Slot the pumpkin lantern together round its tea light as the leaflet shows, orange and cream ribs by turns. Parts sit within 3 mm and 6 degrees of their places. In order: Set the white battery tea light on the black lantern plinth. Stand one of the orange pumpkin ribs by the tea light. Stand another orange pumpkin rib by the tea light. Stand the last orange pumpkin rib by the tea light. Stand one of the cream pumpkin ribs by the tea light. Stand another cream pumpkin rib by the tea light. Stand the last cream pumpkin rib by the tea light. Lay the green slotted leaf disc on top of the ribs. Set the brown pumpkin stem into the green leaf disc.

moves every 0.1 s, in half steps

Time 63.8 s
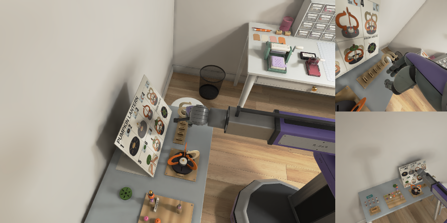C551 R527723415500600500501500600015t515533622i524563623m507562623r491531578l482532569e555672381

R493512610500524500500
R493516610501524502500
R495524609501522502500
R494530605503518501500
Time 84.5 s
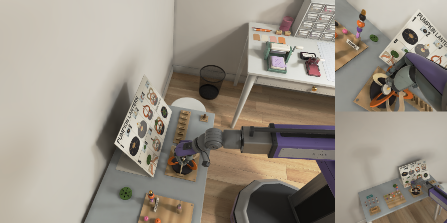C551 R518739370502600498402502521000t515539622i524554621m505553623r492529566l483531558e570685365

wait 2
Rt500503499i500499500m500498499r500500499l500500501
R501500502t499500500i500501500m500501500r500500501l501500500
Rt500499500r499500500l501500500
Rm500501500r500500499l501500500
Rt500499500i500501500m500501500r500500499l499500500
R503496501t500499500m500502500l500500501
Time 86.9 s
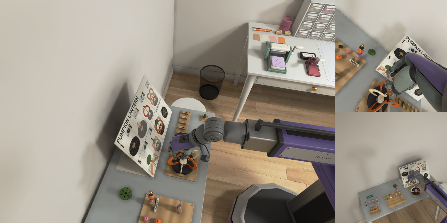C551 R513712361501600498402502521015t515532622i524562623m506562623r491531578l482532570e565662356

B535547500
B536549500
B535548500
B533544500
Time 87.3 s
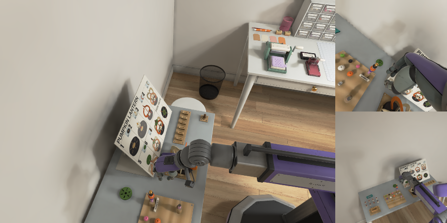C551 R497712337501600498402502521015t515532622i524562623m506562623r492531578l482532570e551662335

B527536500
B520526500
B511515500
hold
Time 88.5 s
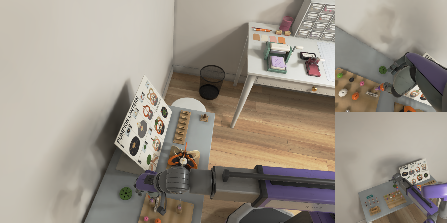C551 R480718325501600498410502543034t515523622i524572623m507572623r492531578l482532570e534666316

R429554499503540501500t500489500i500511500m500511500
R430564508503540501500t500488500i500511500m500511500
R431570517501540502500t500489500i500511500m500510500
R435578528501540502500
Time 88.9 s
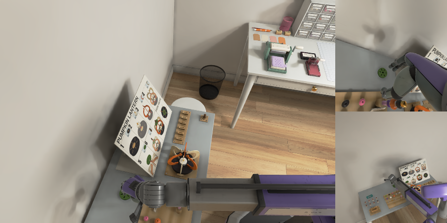C551 R466731327500600498425501566062t515510622i524586623m507586623r492531578l482532570e517677311

R442580536502538499500
R454580543502540499500
R459578549501540502500
R470572551501540502500
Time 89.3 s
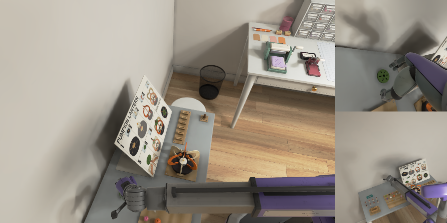C551 R457745334500600499443501582065t515508622i524588623m507588623r492531578l482532570e501691313

R478562549503540501500
R489548540503540501500
R495534529503536501500
R498518515500524500500
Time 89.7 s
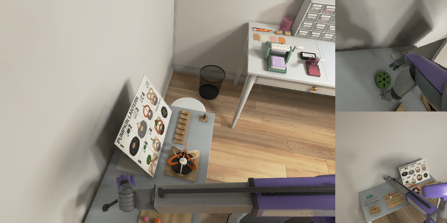C551 R454756342500600500467500594066t515507622i524588623m507588623r492531578l482532570e492701316

hold
R501498502
hold
hold
R502514503
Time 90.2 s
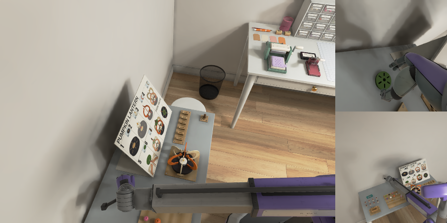C551 R454757342500600500471500596066t515507622i524588623m507588623r492531578l482532570e490701316

R503528505499498498500
R503534505
R502528503
R504520502
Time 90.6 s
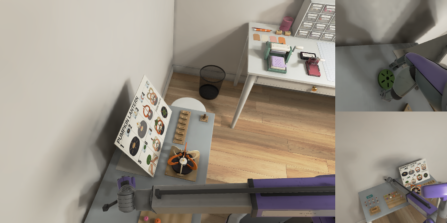C551 R454763343501600499470501595066t515507622i524588623m507588623r492531578l482532570e490706317

R503512501
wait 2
Rt501502500i500501500m500498500
R500500500t501506500i500497500m500495500
hold
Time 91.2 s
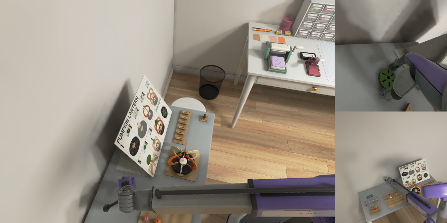C551 R454764343501600499470501595064t514508622i524588623m507586623r492531578l482532570e490708317

Rt501505500i500496500m500495500
Ri500496500m500495500
Ri500495500m500495500
Rm500495500
R500500500t500501500i500496500m499500500
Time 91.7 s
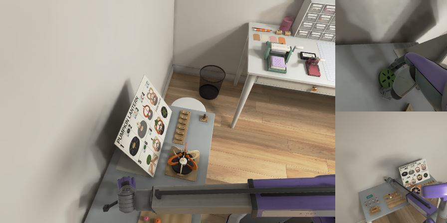C551 R454764343501600499470501595055t515511622i524581623m507581623r492531578l482532570e490708317

Rt500499500i500496500
Ri500500499m500501500
Rt501503500i499500500m500498500r500500498l501500499
Rr500499497l501500498
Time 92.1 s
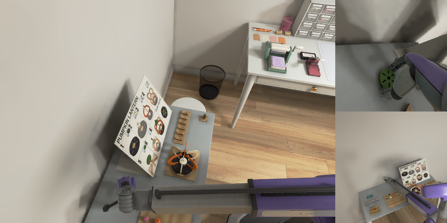C551 R454764343501600499470501595055t515511622i523581623m506581623r492531577l482532570e490708317

Rt501504500r500499496
Ri500498500l501500498
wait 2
R502500499504500502500
R502502499
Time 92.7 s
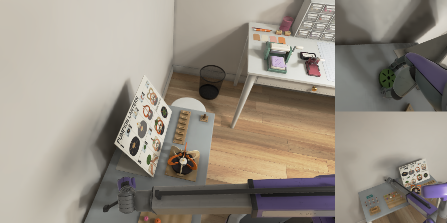C551 R454764343500600501470499595054t515512622i523581623m506581623r492531575l482532567e490708316

R502502499504500502500
hold
R501500502
R501494502
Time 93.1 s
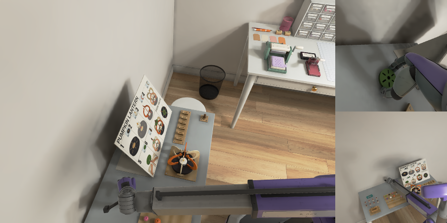C551 R454764343500600501470499595053t515512622i523581623m506581623r492531575l482532567e490708316

R501484502
R501474502
Rt499503499m501498499r500500499
R503490501
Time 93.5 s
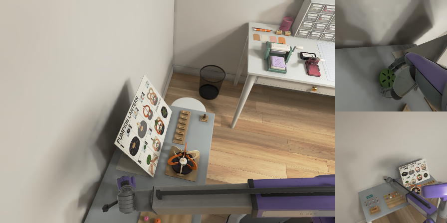C551 R454761343500600502470498595053t515512622i523581623m506580623r492531575l482532567e490706316

hold
hold
R508480502500488500500
R515462505500476500500
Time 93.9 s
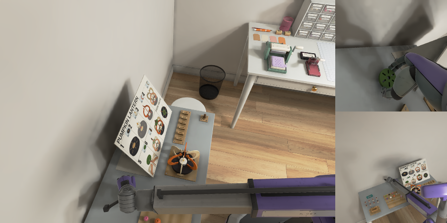C551 R454759343500600502465498594053t515513622i523581623m507581622r492531574l482532567e491705316

R531444509500468500500
R543438513500464500500
R554434519500464500500
R561436523500468500500
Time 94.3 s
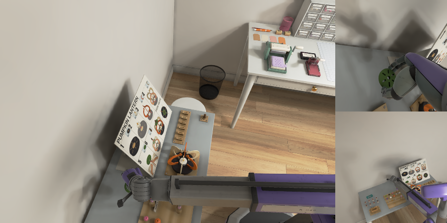C551 R461749345500600502447498584053t515513622i524581623m507581622r492531574l482532567e504695321

R565440526498470501500
R567446529497472499500
R570452534499472498500
R571456536500474500500
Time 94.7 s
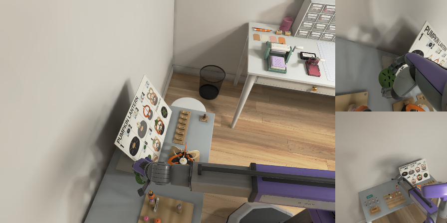C551 R476737352500600501429499570053t515513622i524581623m507581622r492531574l482532567e521685329

R574462536500474500500
R575466538500474500500
R577472542499474498500
R578476543499474498500
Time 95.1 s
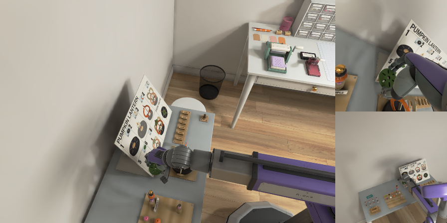C551 R491731359499600501418499557053t515513622i524581623m507581622r492531574l482532567e538679338

R577482544499474498500
R577486544500474500500
R576492547500472500500
R575498550499470498500
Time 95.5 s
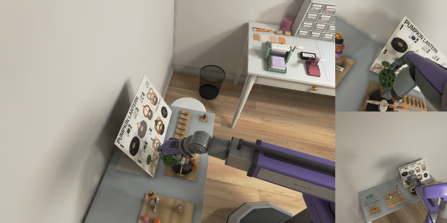C551 R505729368499600501409499540053t515513622i524581623m507581622r492531574l482532567e554677349

R574504551499468498500
R573508549499468498500
R564512543500476500500
R550514535500488500500
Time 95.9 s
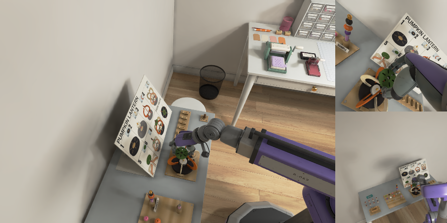C551 R517730377499600500403499524053t515513622i524581623m507581622r492531574l482532567e567678361

R530510522
hold
R501500502
hold
